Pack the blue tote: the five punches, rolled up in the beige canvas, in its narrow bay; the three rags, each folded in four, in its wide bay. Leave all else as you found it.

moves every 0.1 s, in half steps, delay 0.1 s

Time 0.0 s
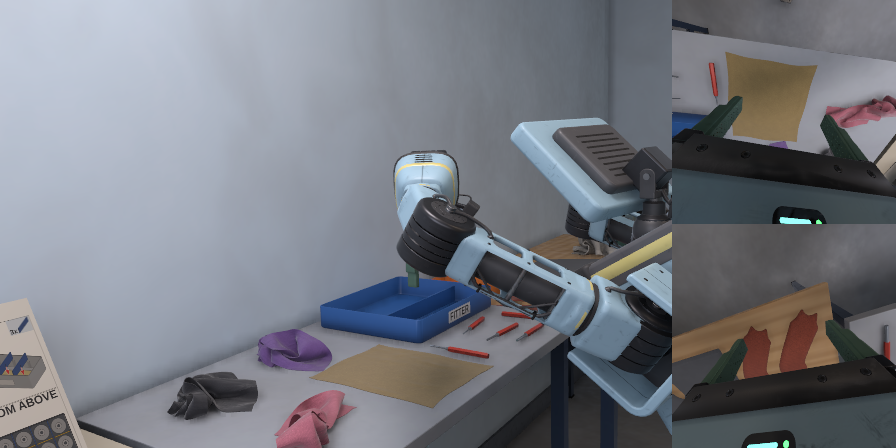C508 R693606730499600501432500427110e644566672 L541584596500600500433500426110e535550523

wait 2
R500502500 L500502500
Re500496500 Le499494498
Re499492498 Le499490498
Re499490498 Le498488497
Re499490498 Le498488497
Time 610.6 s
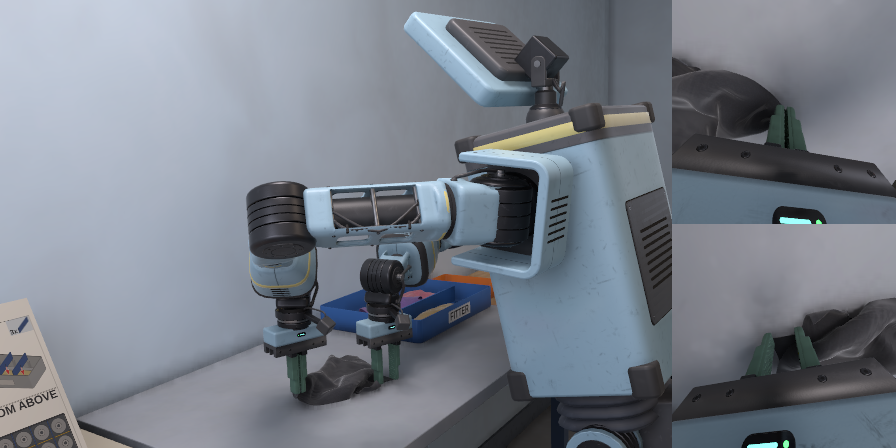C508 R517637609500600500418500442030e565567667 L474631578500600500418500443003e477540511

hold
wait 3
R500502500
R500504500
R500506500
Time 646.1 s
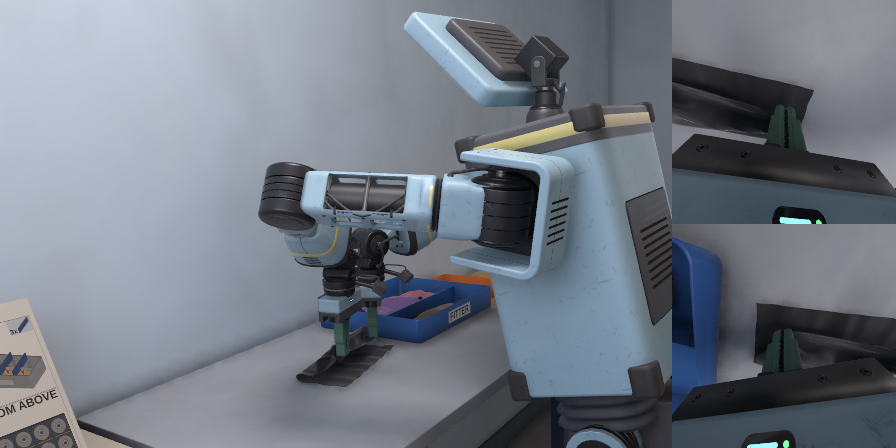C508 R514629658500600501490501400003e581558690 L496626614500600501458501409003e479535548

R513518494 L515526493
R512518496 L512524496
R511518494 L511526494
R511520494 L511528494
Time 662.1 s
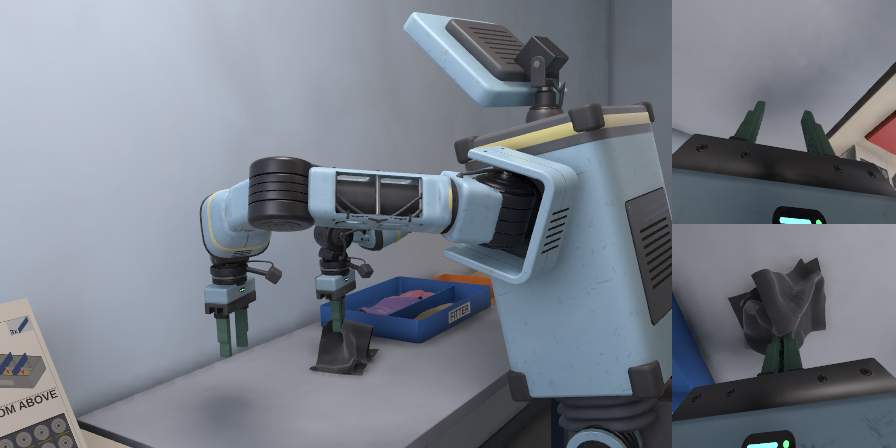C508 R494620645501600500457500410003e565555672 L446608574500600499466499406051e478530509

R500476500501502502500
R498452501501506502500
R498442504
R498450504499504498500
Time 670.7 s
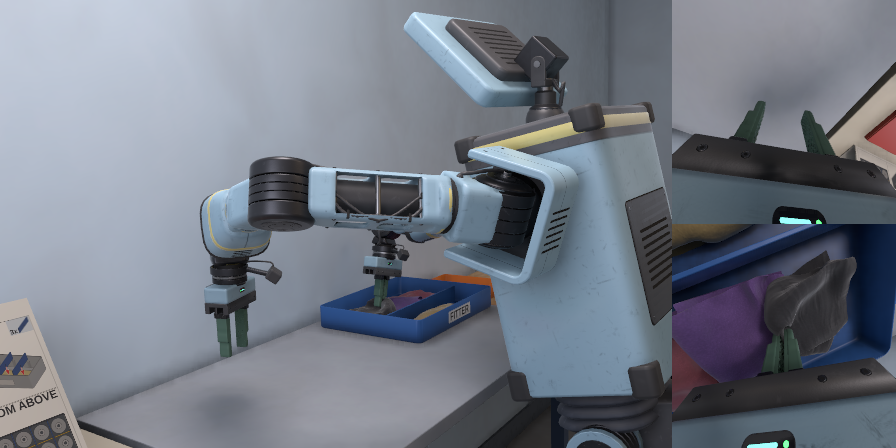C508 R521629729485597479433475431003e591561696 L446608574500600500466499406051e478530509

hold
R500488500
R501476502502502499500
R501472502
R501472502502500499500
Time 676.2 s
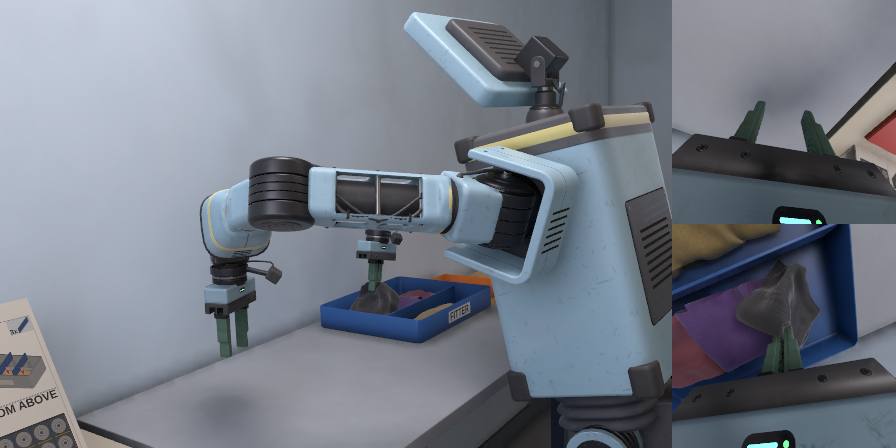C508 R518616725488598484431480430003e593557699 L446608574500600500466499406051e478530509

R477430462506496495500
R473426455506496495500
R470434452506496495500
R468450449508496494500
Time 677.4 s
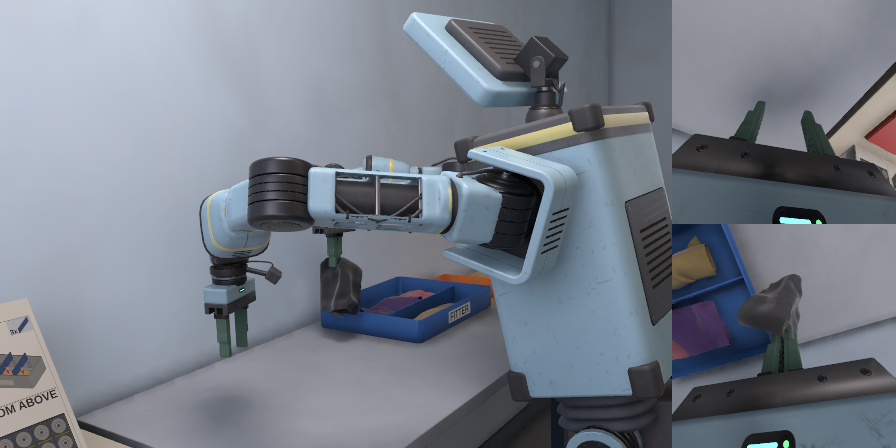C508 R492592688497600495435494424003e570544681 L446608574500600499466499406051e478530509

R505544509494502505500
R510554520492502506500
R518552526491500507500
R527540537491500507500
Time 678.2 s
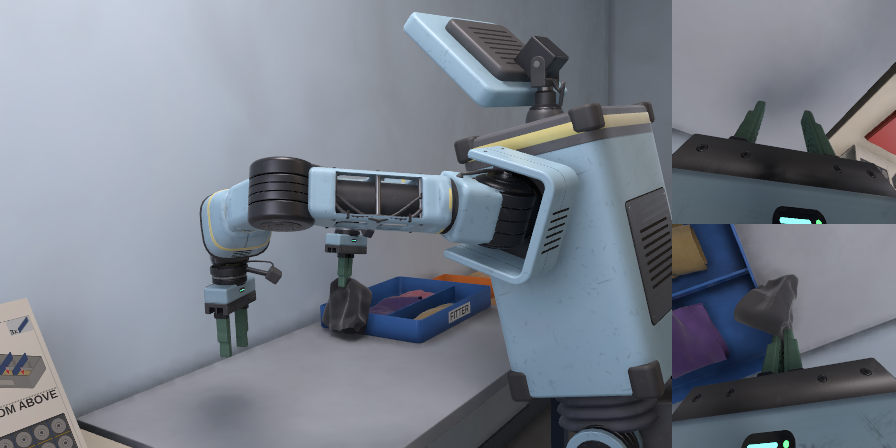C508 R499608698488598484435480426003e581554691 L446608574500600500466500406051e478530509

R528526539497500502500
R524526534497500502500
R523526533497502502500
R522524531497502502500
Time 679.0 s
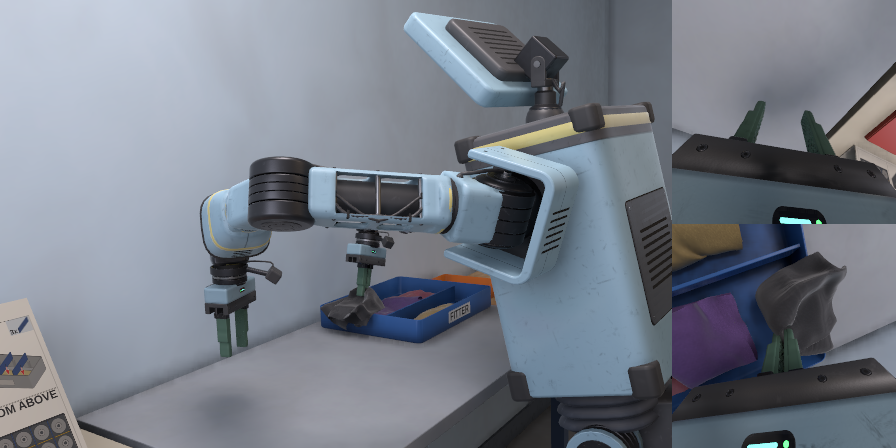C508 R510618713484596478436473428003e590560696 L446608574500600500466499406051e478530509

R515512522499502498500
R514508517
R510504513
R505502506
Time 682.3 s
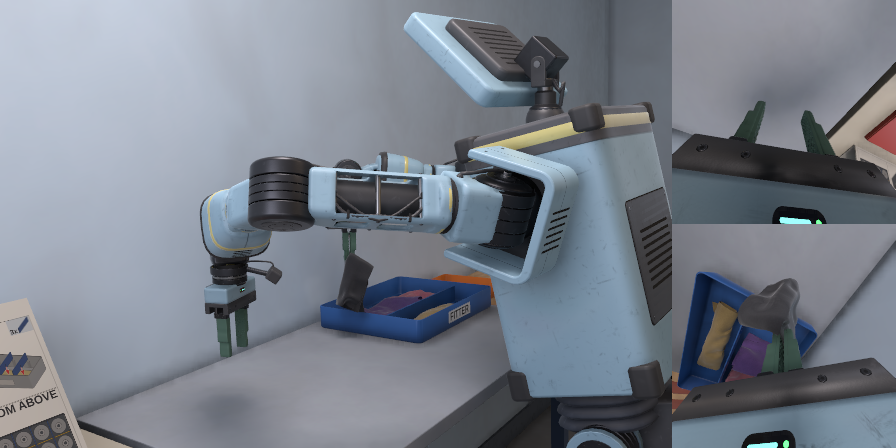C508 R502590694498600498400498495003e580544691 L446608574500600499466499406051e478530509

R492496483500536500500
R492498483500538500500
R492498483500538497500
R493498485500536497500
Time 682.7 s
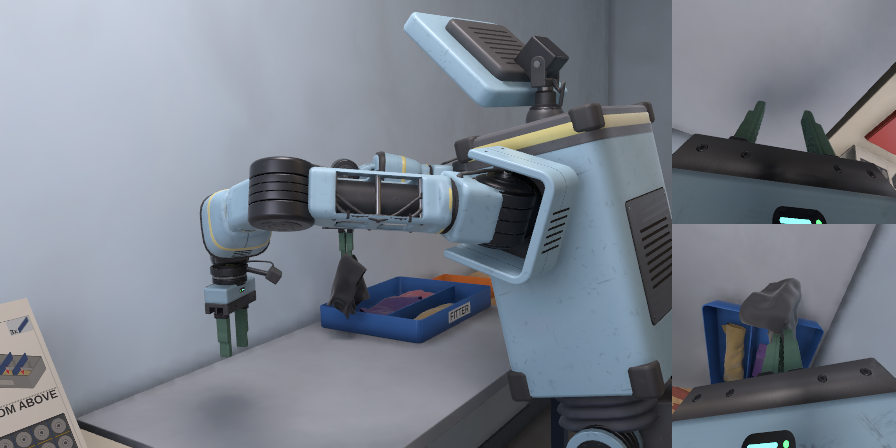C508 R501590690498600499403498523003e578544690 L446608574500600499466499406051e478530509

R494498487500536500500
R494500487500536500500
R496500488502536499500
R494500489500536497500
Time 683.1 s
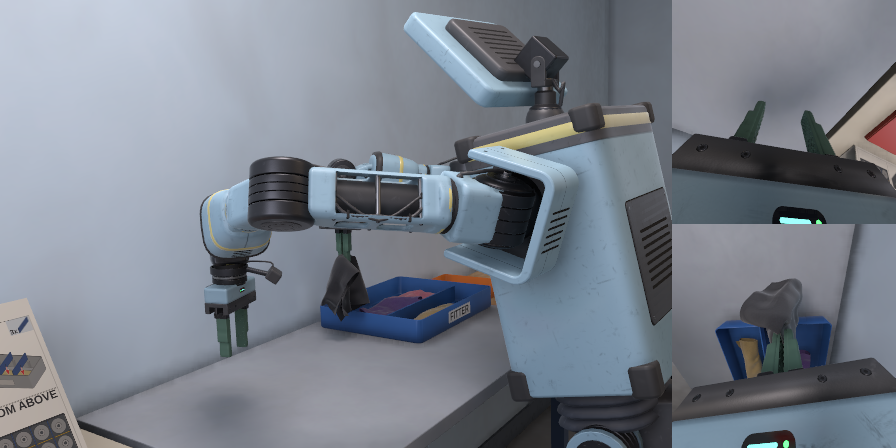C508 R499590687499600500412499548003e576544688 L446608574500600499466499406051e478530509

R494498492500536497500
R495500494500536500500
R495500494500536500500
R496500495497536500500
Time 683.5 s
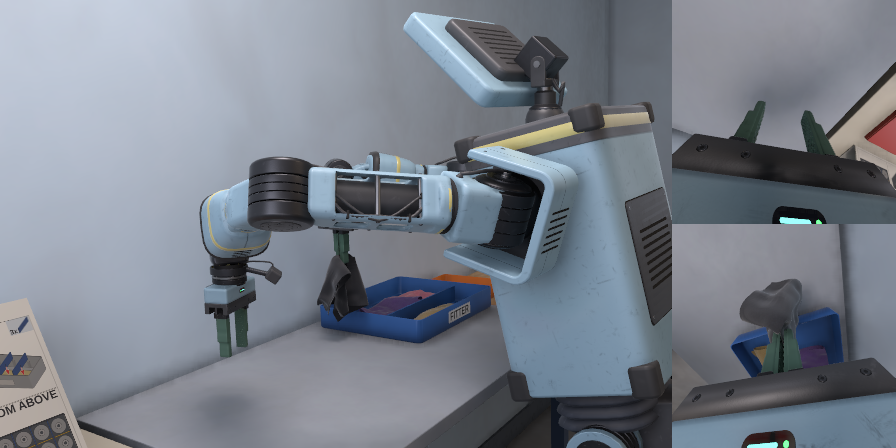C508 R498590685500600500429500570003e574544686 L446608574500600499466499406051e478530509

R495500494497534500500
R495502494497534500500
R495502494497534500500
R495500494497536500500
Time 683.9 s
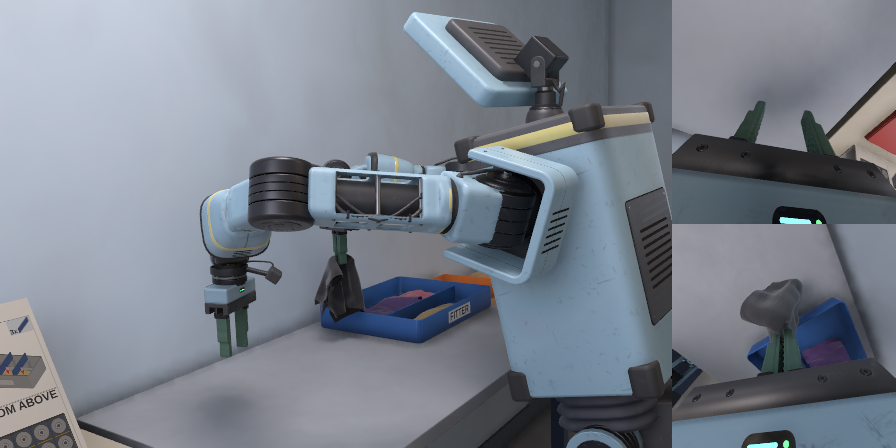C508 R497590684500600498450502586003e573544685 L446608574500600499466499406051e478530509

R495502494497536500500
R496502495497534500500
R496502495496534501500
R496502495496534501500
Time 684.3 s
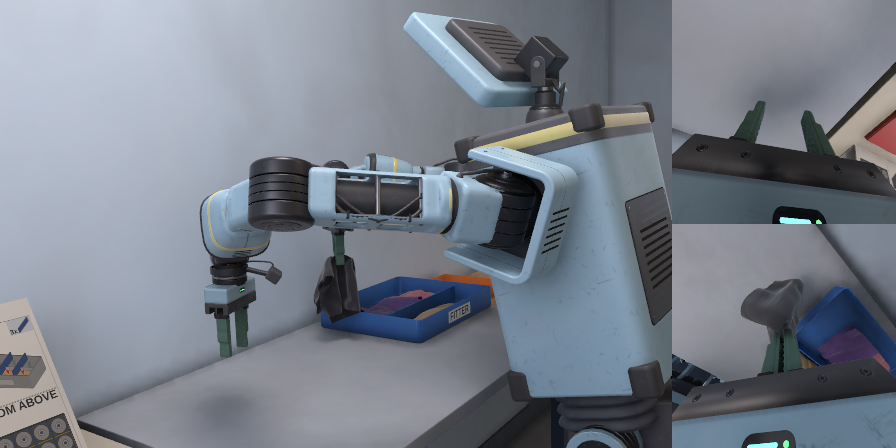C508 R496590683500600496474504597003e573545684 L446608574500600499466499406051e478530509

R496504495497534500500
R496504495497534500500
R496504495497534500500
R498502497497534500500
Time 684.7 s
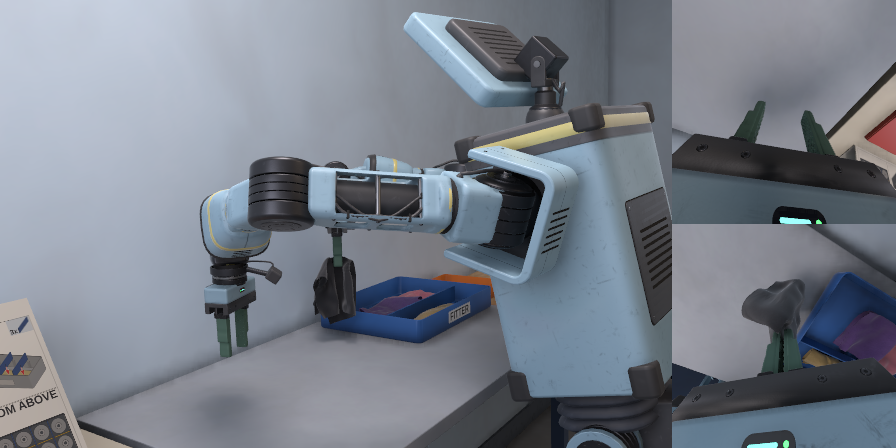C508 R495591682498600493500507600003e573546684 L446608574500600499466499406051e478530509

R498502497497534500500
R498504497497534500500
R498506497497534500500
R496504498497534500500
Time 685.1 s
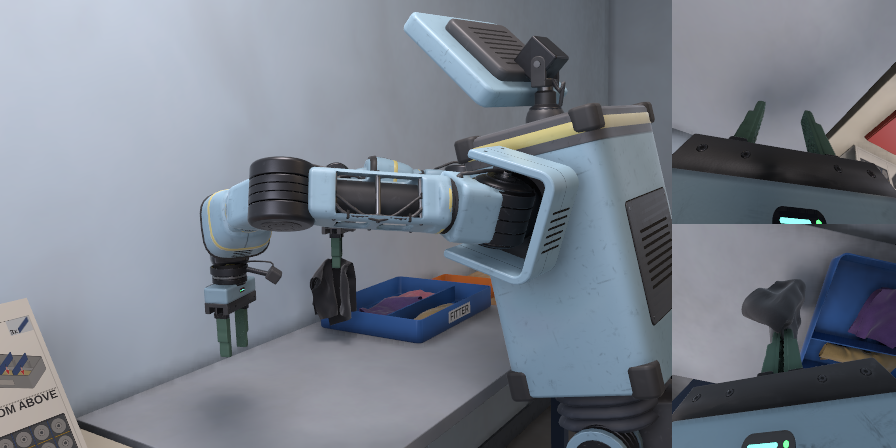C508 R495592681496600492526509596003e573546684 L446608574500600499466499406051e478530509

R497504500497534500500
R499506498497534500500
R499506498497534500500
R499504498497532500500
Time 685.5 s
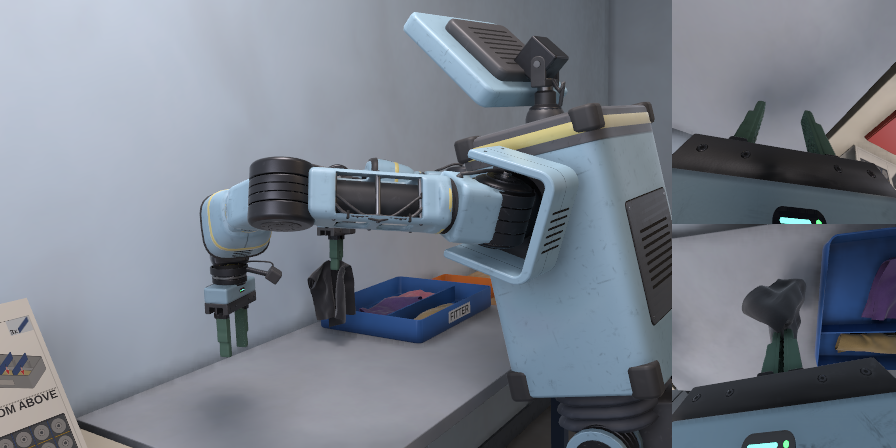C508 R494593681494599491550511586003e573548684 L446608574500600499466499406051e478530509

R499502498498520501500
R500502500
hold
hold
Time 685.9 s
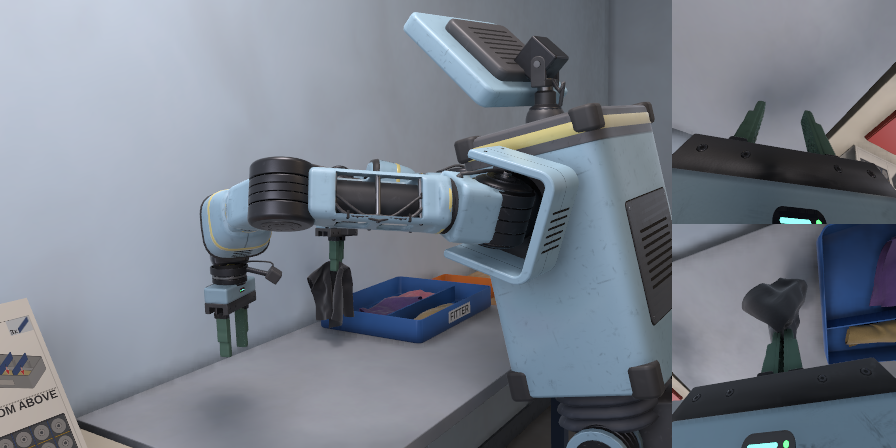C508 R494593681493599490560512579003e574549685 L446608574500600499466499406051e478530509

hold
hold
hold
hold
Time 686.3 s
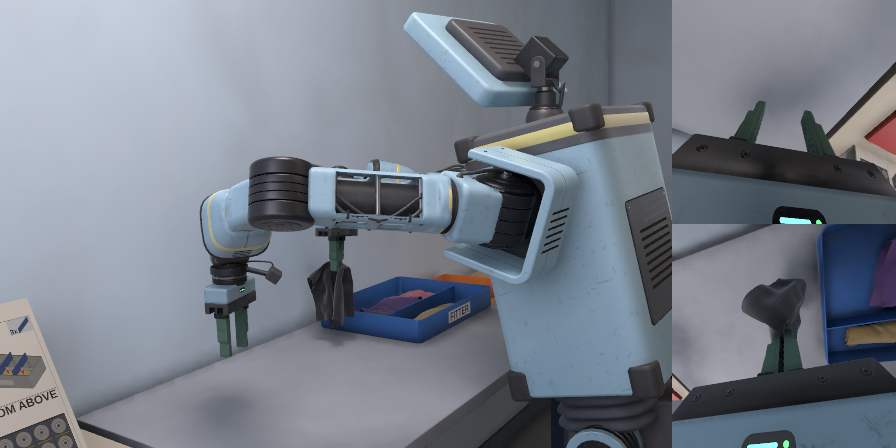C508 R494593681493599490560512579003e574549685 L446608574500600499466499406051e478530509

hold
hold
hold
hold
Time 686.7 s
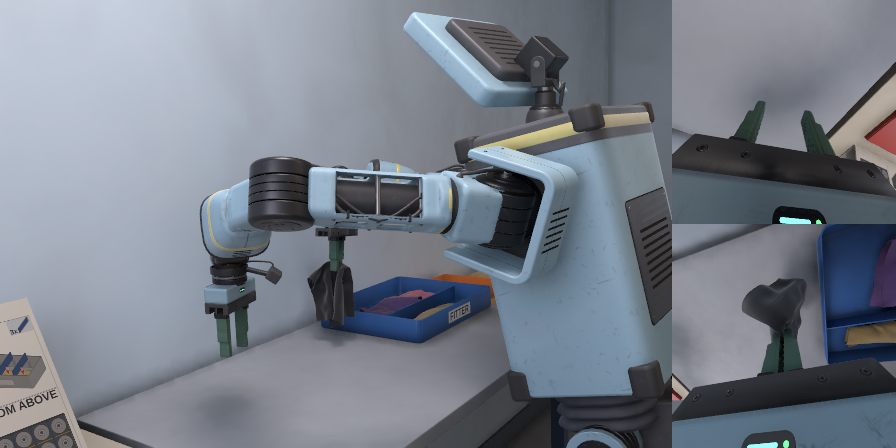C508 R494593681493599490560512579003e574549685 L446608574500600499466499406051e478530509

hold
hold
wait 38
R501504502
R505524509495500504500
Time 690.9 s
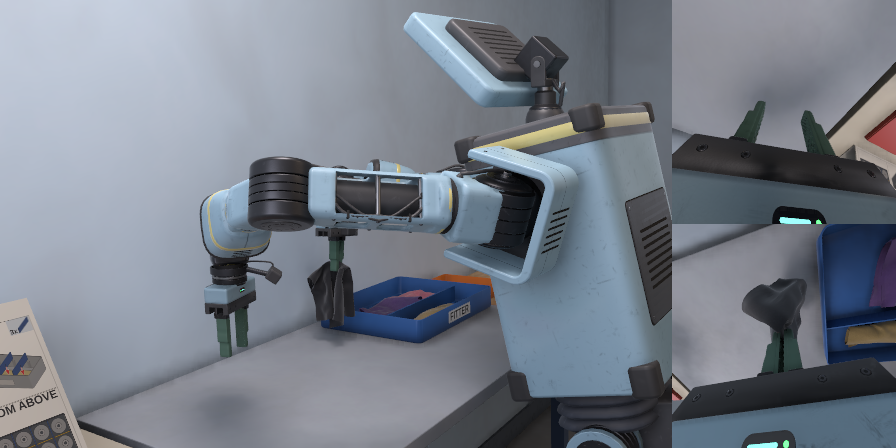C508 R494593681493599490560512579003e574549685 L446608574500600499466499406051e478530509

R510544515491500505500
R516552523489502506500e529544521
R519546531489502509500
R527544540487500510500
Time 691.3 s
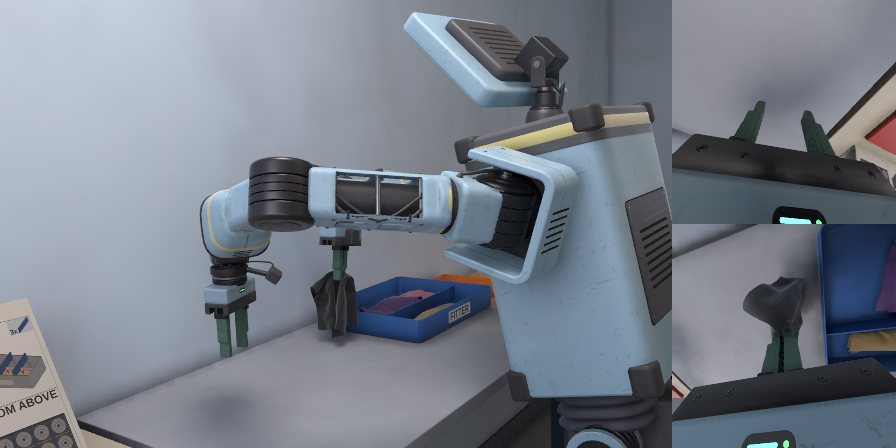C508 R496601684490598485559518578003e578554688 L446608574500600499466499406051e478530509

R533538545487500510500
R538536549487500510500
R538532549487500510500
R533528545491500507500
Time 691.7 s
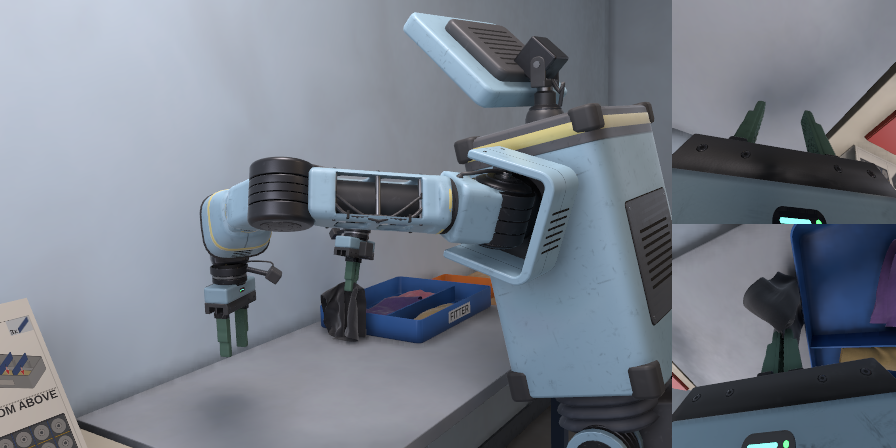C508 R503610693482596476558530576003e588562695 L446608574500600500466500406051e478530509

R528526539494500505500
R524522534495500504500
R525520531495500504500
R521520527492500503500
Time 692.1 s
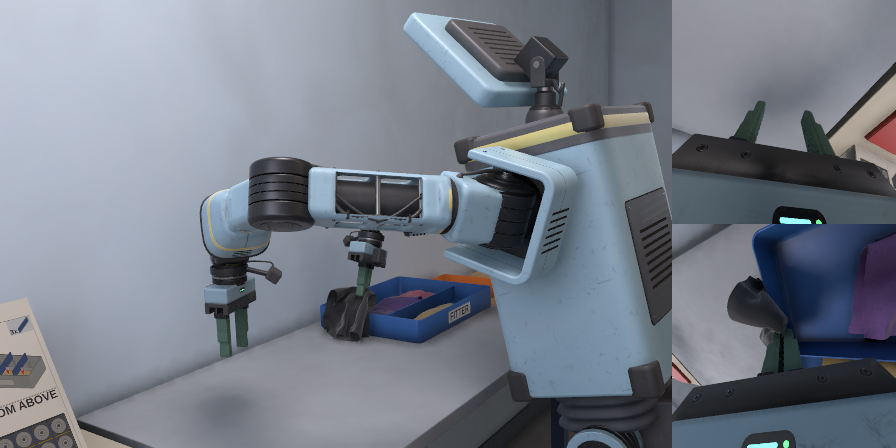C508 R509615703478593471556536574003e596565698 L446608574500600500466500406051e478530509

R519516524494500502500
R510508513497500502500
hold
hold
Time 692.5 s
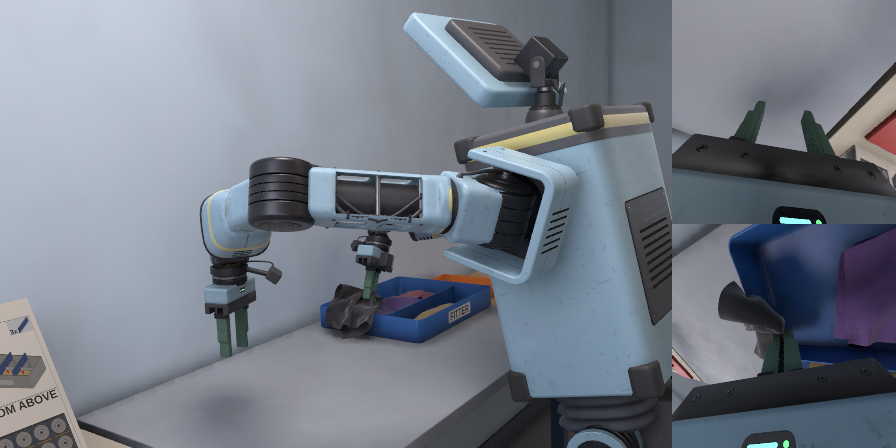C508 R513619707476591467555541573003e599567699 L446608574500600499466499406051e478530509

hold
hold
hold
hold
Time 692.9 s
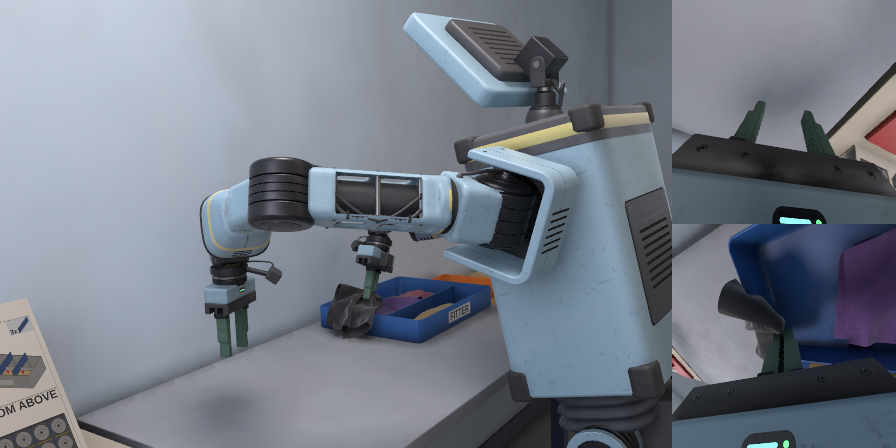C508 R513619707476591467555541573003e599567699 L446608574500600499466499406051e478530509

hold
hold
R508468514508500494500
R516438523516500488500
R516428523520500487500
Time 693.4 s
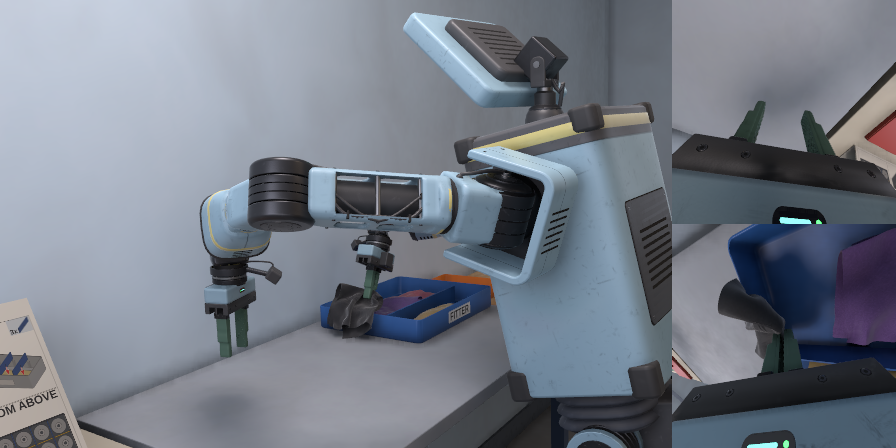C508 R514616708478592469556538574003e599566700 L446608574500600499466499406051e478530509

R512444516520500487500
R507460509519500485500
R502474506519500485500
R498490497520500484500
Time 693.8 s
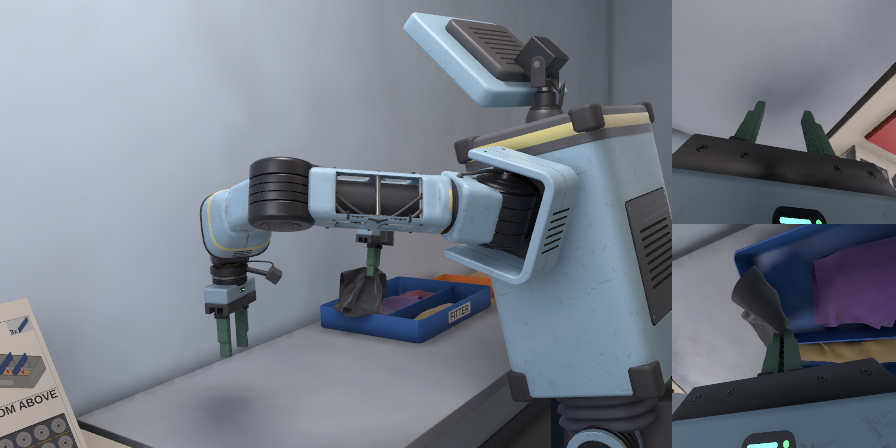C508 R517604712487598483559521578003e598557702 L446608574500600499466499406051e478530509

R491500489520500484500
R484504480522500485500
R478508469522500485500
R471514457517498486500
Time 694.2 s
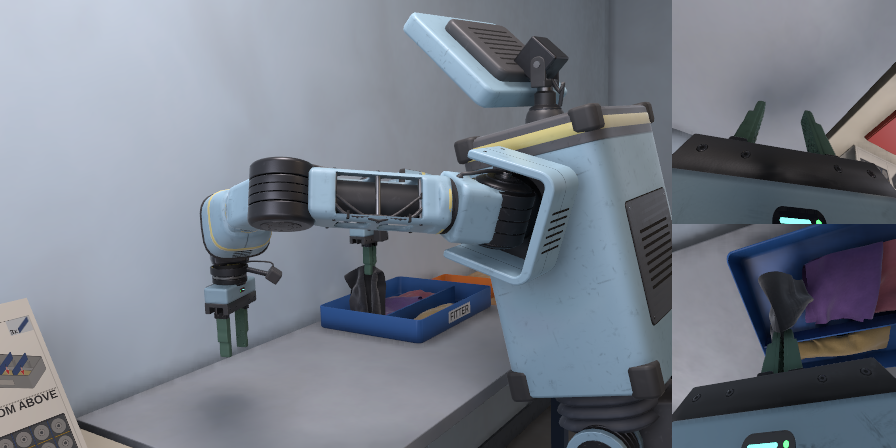C508 R515603710499600499560502580003e591554699 L446608574500600499466499406051e478530509

R463518450516494488500
R459524445514492489500
R461528441513494490500
R469528448509494493500
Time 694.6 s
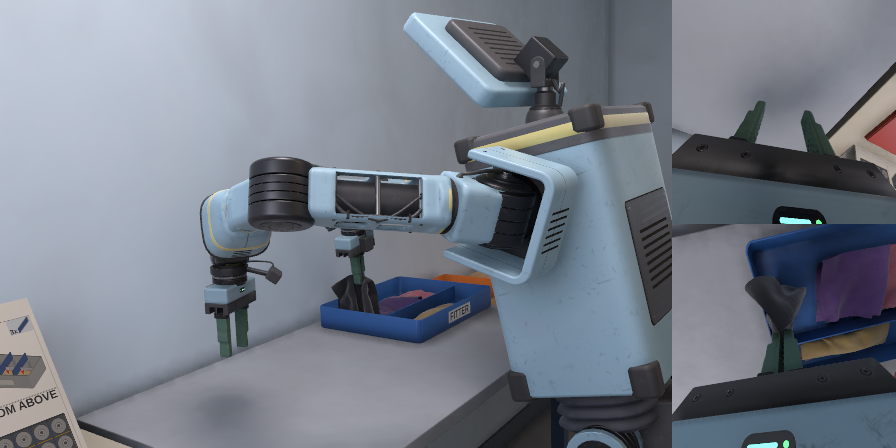C508 R507607699508599511557486581003e580554690 L446608574500600499466499406051e478530509

R473526453505492493500
R478526459503492495500
R482526461502490496500
R485526461502490496500
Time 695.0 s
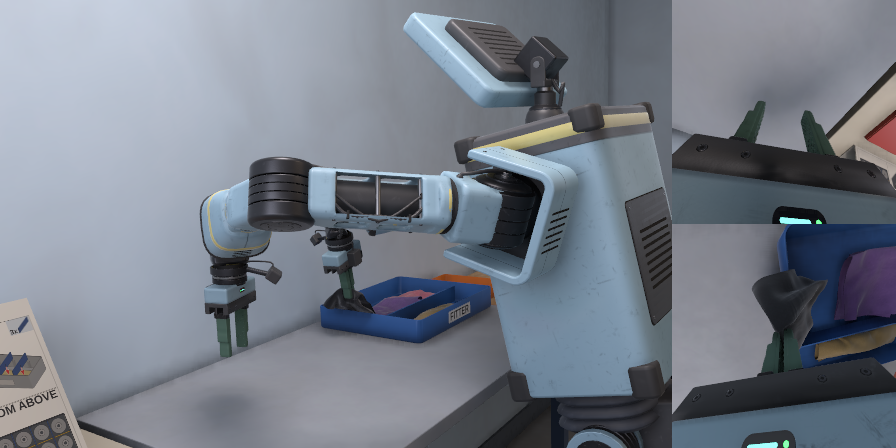C508 R501613689513598517552479583003e571556680 L446608574500600499466499406051e478530509

R485522461503492498500
R483520462502492499500
R484518464500492497500
R488514466499492498500
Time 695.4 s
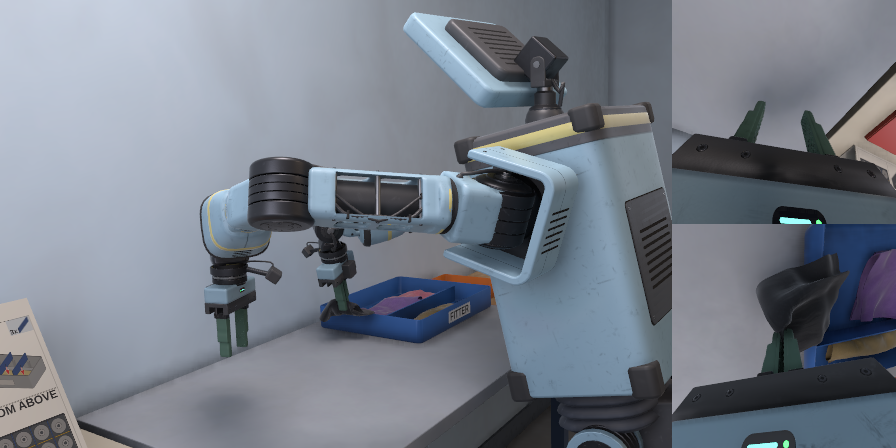C508 R498618681514597519545477586003e566558674 L446608574500600499466499406051e478530509

R488512466499490498500
R487514464499490498500
R486516460499492498500
R488520456497490500500
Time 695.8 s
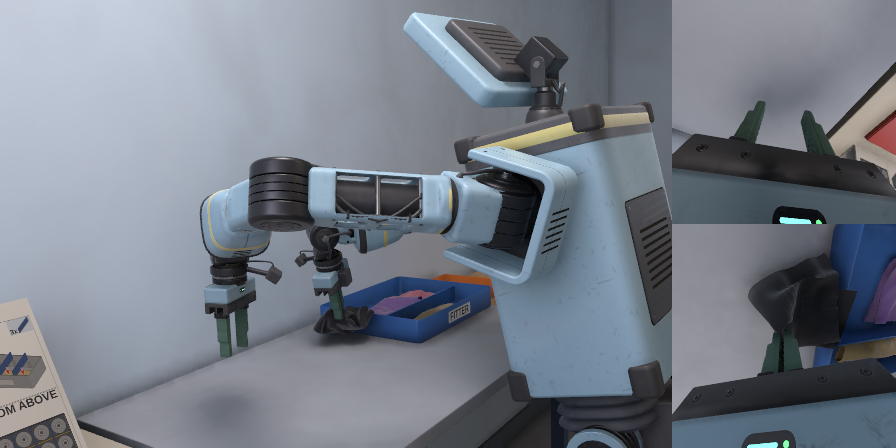C508 R495621673514597519539476589003e563559668 L446608575500600499466499406051e478530509

R490524452494488499500
R491528446494486499500
R490528442496486501500
R491528443497488500500
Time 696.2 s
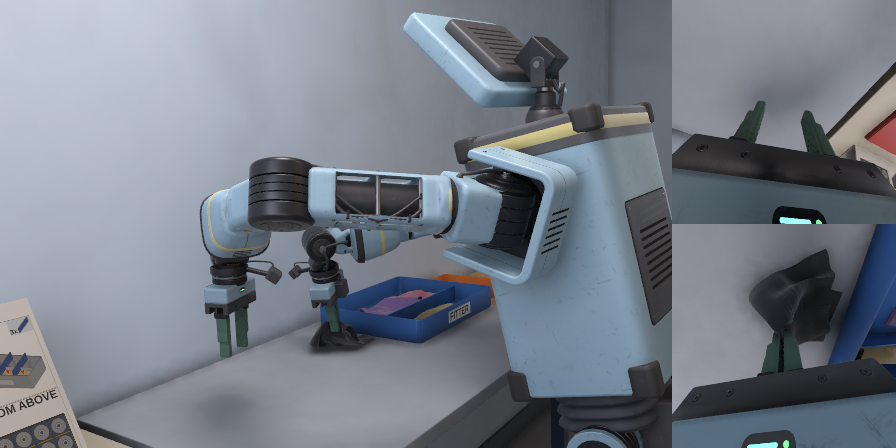C508 R492626663513598518531479593003e561562661 L446608575500600499466499406051e478530509

R492524445496488501500
R493518447496490501500
R493516449496494501500
R492516451496496501500
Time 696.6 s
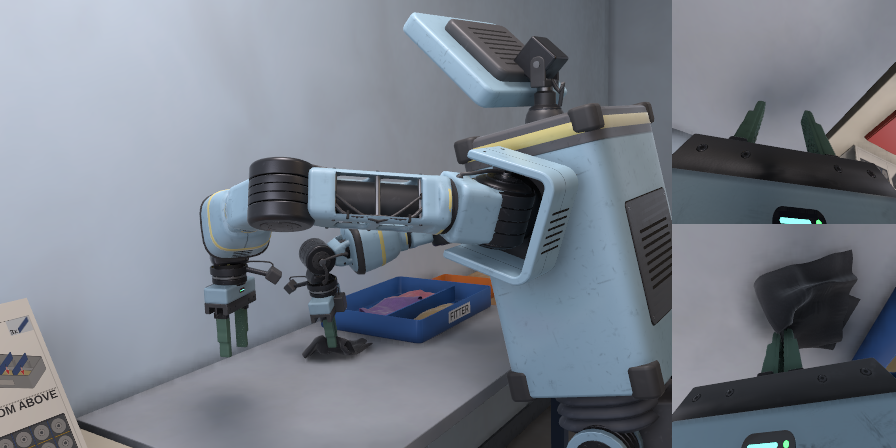C508 R490631651511598516523482596003e559564655 L446608574500600499466499406051e478530509

R493514452497496502500
R494510454495496504500
R495508458494496502500
R496504475
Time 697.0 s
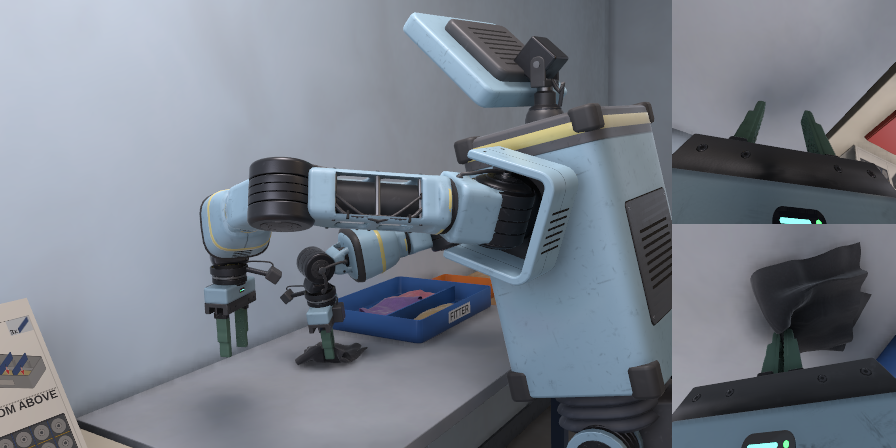C508 R489634640509599513520485597003e558566649 L446608574500600499466499406051e478530509

hold
R500500500
hold
R500502500500500500507
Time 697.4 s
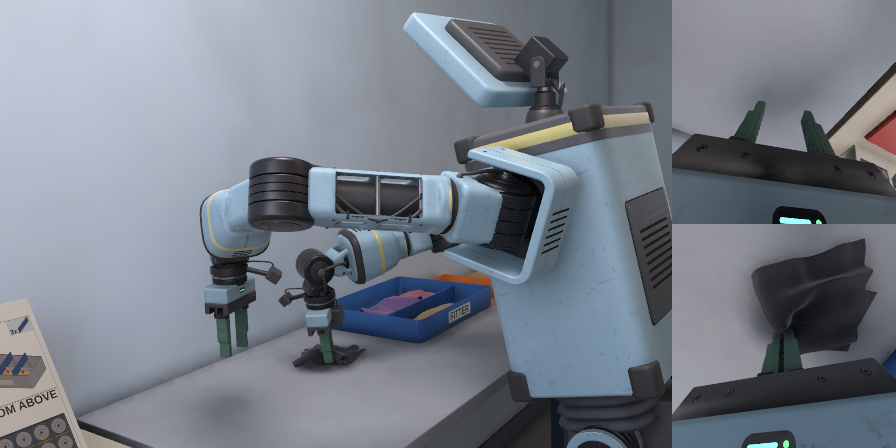C508 R488635637509599512519486597003e557566647 L446608574500600499466499406051e478530509

R499500496497500502500
R499498493494500505509
R499498493492500506500
R498498491492500506511
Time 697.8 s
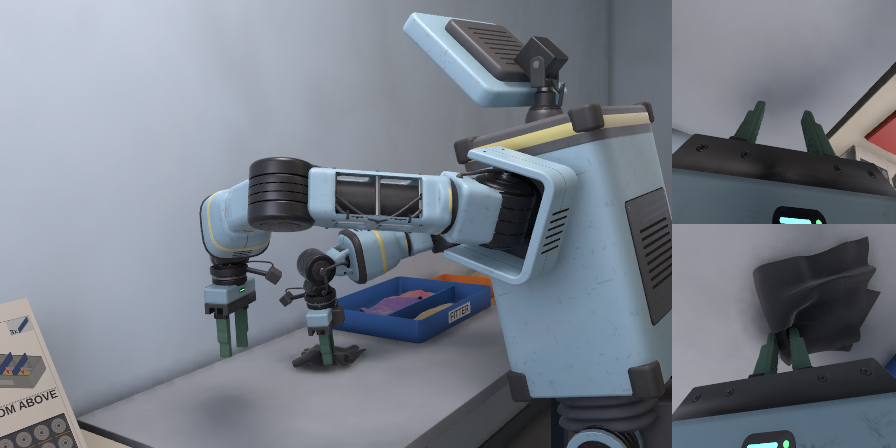C508 R488635636507599510519489597019e558567649 L446608574500600500466499406051e478530509

R498498491492500506500
R497496490492498506500
R497486490494494505500
R499472488497488502500
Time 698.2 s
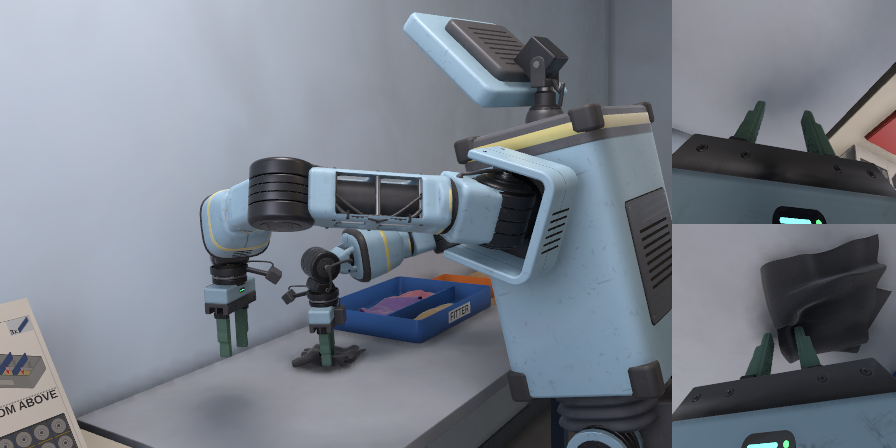C508 R488634634503600504519495598030e559568653 L446608574500600500466499406051e478530509

R497456490498486501500
R497448490496488501500
R498454491496488501500
R499466496497486502500
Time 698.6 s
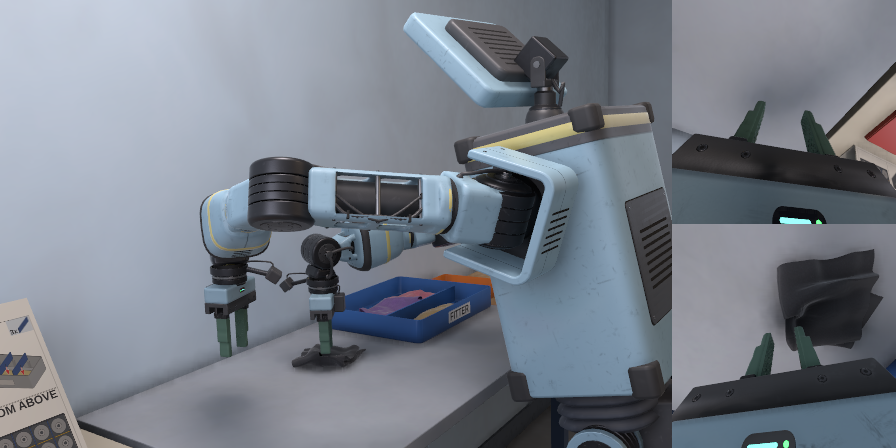C508 R487626631501600502511498599030e559564656 L446608574500600500466500406051e478530509

R501480502498480501500
R501492512500472500500
R504496525500470500500
R506498533500470500500
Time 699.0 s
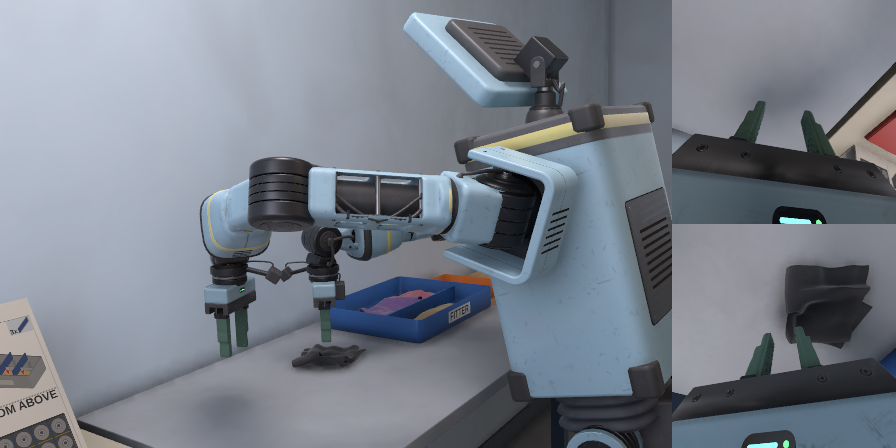C508 R487621632500600500495500600030e560562659 L446608574500600499466499406051e478530509

R507498545500470500500
R508498549500470500500
R509498554500470500500
R511500555499470498500
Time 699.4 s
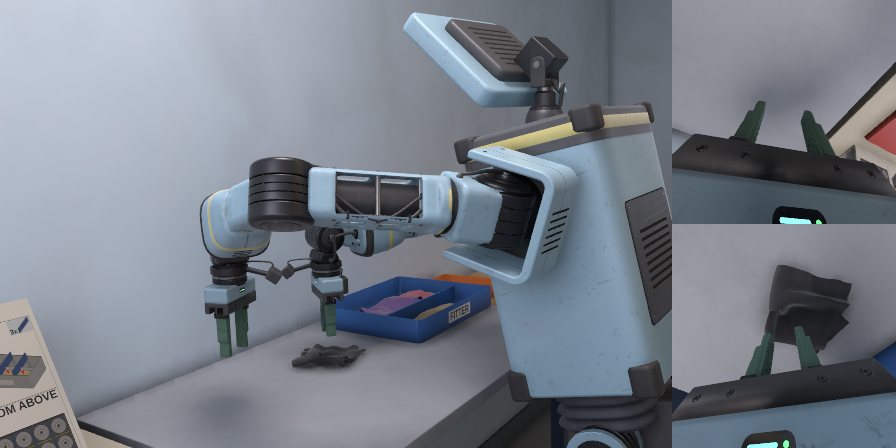C508 R489620641499600500472499596030e562561665 L446608574500600500466499406051e478530509

R511500555500470500500
R509498554500470500500
R510498548500470500500
R509500544500470500500
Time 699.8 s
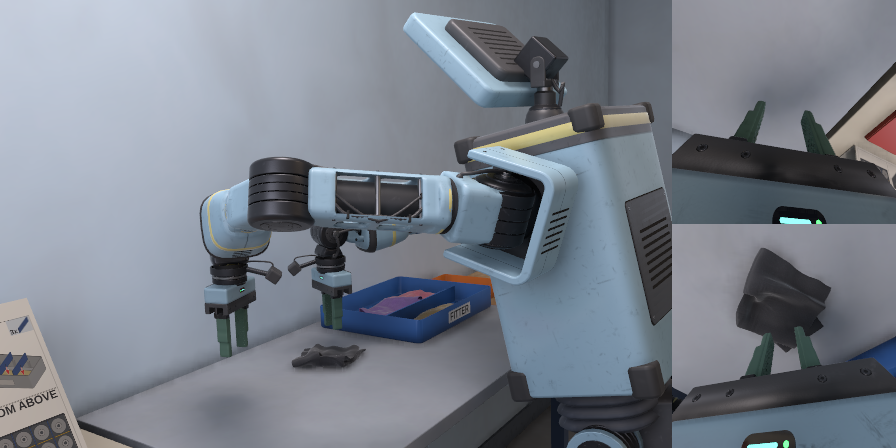C508 R491620653499600500451500587030e566560672 L446608574500600500466499406051e478530509

R510506538500470500500
R507512535500470500500
R508522529500468500500
R509530528502468499500
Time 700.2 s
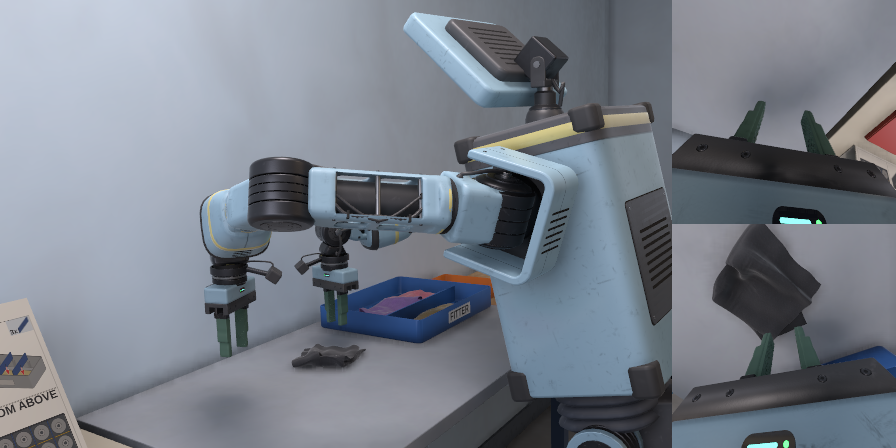C508 R493621662499600500432500574030e569560676 L446608574500600500466499406051e478530509

R508534527500468500500
R506532523500472500500
R504522515500482500500
hold
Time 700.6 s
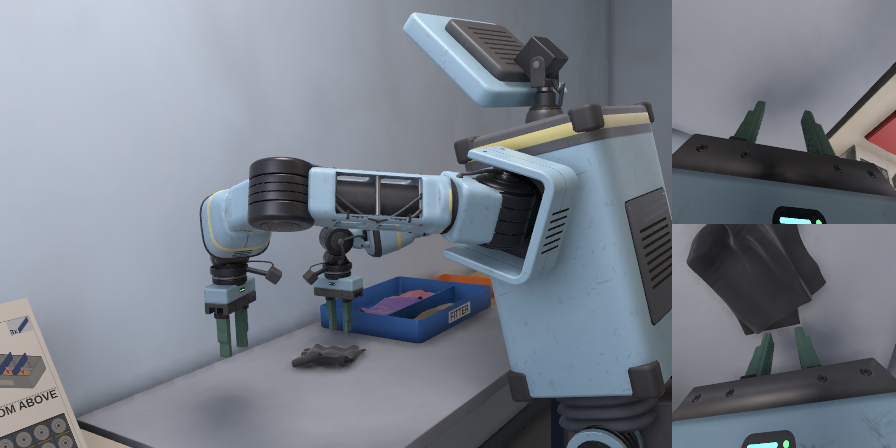C508 R495627667500600500417500556030e571563678 L446608574500600499466499406051e478530509

hold
hold
R502514503500502500503
R505528506
